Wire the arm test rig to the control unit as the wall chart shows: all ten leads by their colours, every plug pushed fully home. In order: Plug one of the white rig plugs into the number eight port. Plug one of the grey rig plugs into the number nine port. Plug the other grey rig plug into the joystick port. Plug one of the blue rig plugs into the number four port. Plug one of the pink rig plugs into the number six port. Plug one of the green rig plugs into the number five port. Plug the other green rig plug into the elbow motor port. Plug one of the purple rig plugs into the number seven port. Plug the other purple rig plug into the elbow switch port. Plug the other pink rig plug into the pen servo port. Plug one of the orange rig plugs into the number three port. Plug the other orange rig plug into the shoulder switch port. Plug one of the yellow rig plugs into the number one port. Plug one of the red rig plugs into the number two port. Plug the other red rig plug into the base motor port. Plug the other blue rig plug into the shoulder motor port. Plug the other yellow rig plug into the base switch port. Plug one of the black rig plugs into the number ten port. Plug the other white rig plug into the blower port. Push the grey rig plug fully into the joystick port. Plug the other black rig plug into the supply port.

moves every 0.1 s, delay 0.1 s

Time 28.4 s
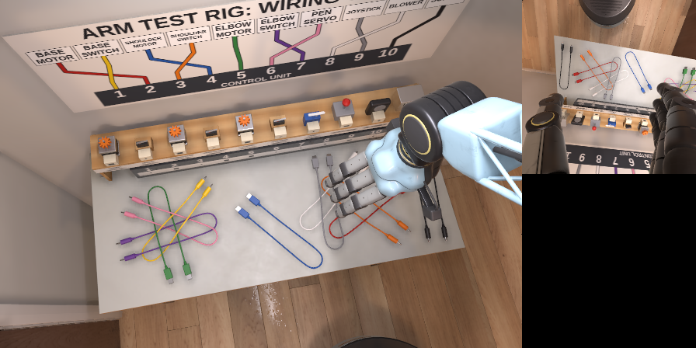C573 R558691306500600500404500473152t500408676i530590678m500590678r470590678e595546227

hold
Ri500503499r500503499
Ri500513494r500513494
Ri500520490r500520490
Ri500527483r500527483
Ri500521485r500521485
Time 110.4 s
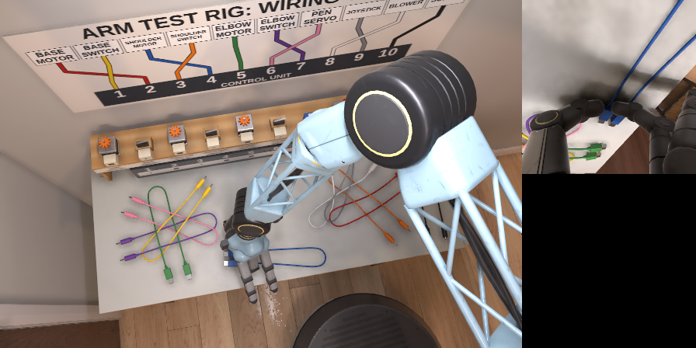C573 R487786286486597482548491413008t500481658i530625657m500512660r470625657e544614306

Rt500506497i500492506m500491496r500492506
Ri500492506r500492506
R500497500t500507497i500492506r500492506
R500493500i500492505r500492505
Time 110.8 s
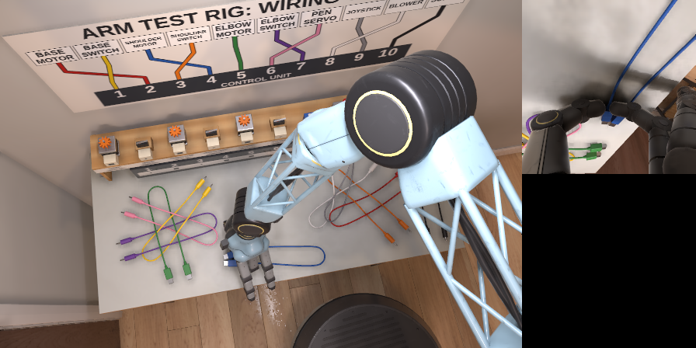C573 R487786286486597482548491413006t500482658i530615665m500511659r470615665e545614306

R500486500i500492505m500490496r500492505
R500482500i500494504m500490495r500492505
R501487500t500507496i500493504r500492505
Re501496499
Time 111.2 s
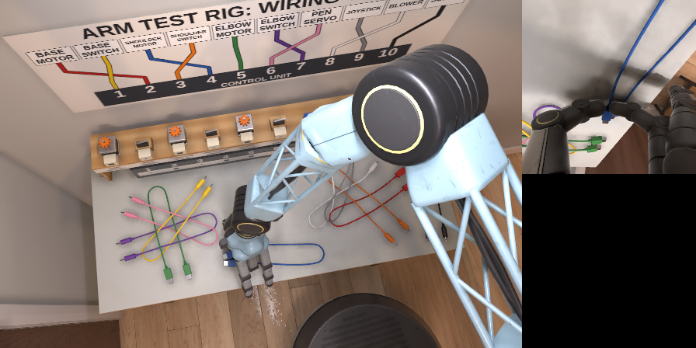C573 R487781286486597482548491413005t500482658i530606671m500510660r470605671e546609306

Rt500508496i500498501m500490495
Ri500498501
hold
R500492500500503500500
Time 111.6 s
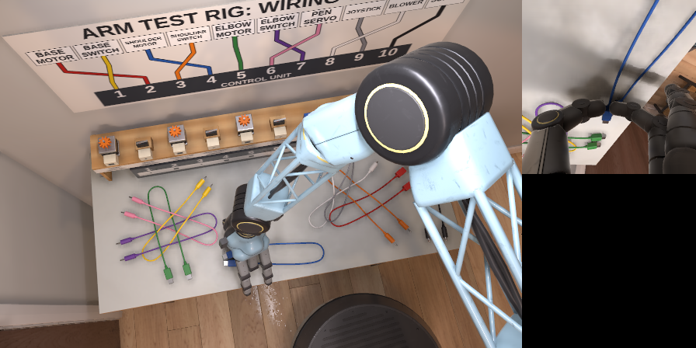C573 R487780286486597482548491413005t500482658i530601674m500511660r470599675e547608305

R500480500500507500500
R501466500500512500500i500498500m500488494
R502456500500516501500t500510495m500486493
R501454504500522501500t500511494i500498501m500484491
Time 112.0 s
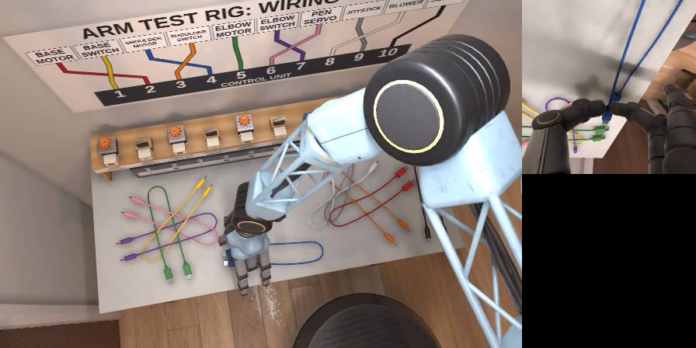C573 R487772286484597484538491408005t500483659i530598675m500511660r470599675e548600302

R500458510500529500500t500513493i500497501m500482489
R498475517500533500500t500515491m500479487
R497495524501535500500t500516490m500477485
R497509529501536499500
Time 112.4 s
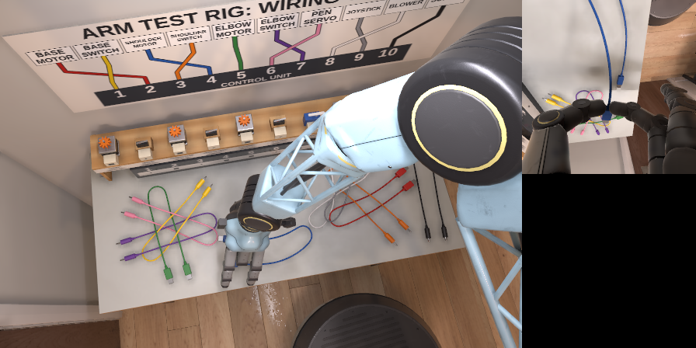C573 R487755290478597492498492400004t500483659i530595676m500510660r470599675e549582292

R496513531501537499500t500517489
R496513531502537500500
R496514531502536500500
R495517532502535499500
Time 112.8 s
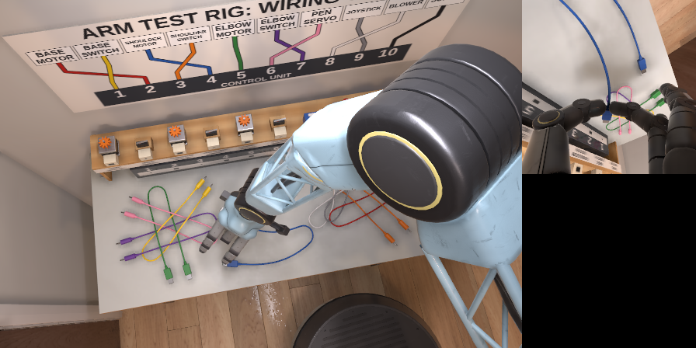C573 R486759304477597506445492417004t500483660i530594676m500510661r470599675e536583284

R494521534502533499500
R494524533502528499500
R495526531501522499500
R496525528501515499500
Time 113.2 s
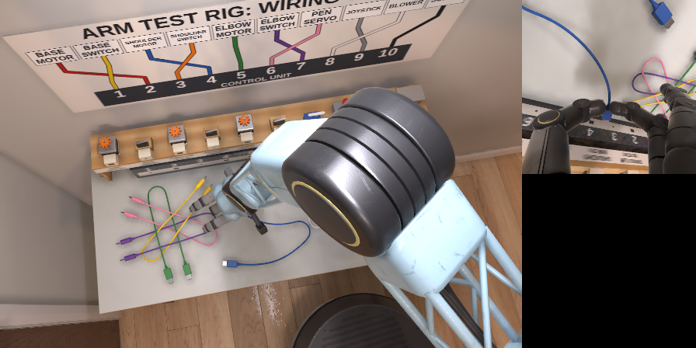C573 R483768318484597517412493453004t500483660i530594676m500510661r470599675e523592279

R496522525501510500500
R497516520501506500500
R498511517
R498506511
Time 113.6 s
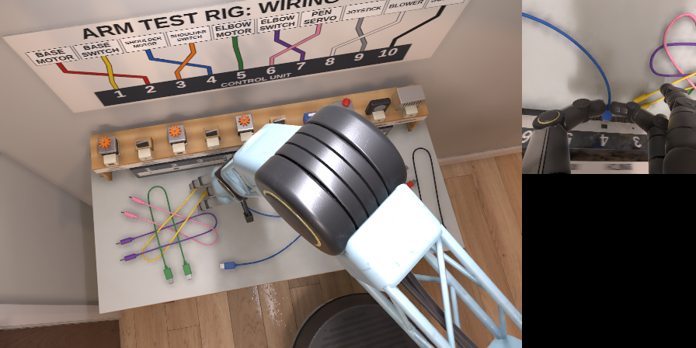C573 R482777329488597519405494470004t500483660i530594676m500510661r470599675e518603281

hold
hold
hold
hold
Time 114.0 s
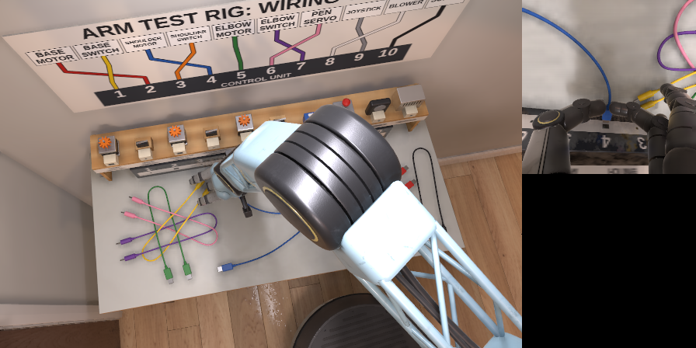C573 R481779332488597520405494470004t500483660i530594676m500510661r470599675e518606282

R500500501
R499500502500501500500
R499499503499501499500
R499499504
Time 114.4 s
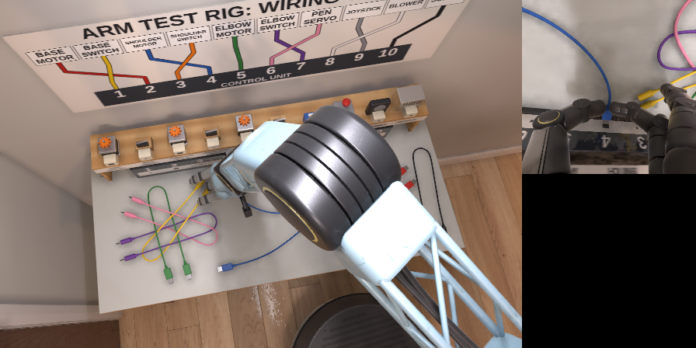C573 R481779333488597520405494470004t500483660i530594676m500510661r470599675e518606282

R499499505499500500500
R498500504498500500500e501502502
R498500504e500502501
R498500504499501499500e501502502
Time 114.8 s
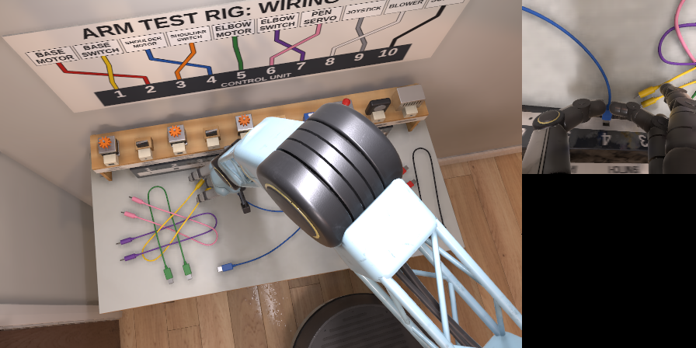C573 R480778335489598518405494471004t500483660i530594676m500510661r470599675e518606283

R499500504499501499500e501502502
R499501504e501502502
R499502504e501503502
R499502503e500504502
